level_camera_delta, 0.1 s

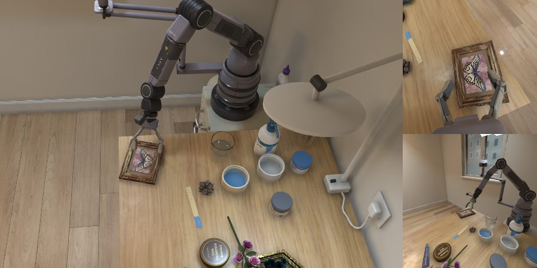R -89 1176 848, -6 81 -58, -99 0 11, 71. Camera 1232, 6 79 62, 100 -8 0

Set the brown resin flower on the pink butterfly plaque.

R534488481499483499500
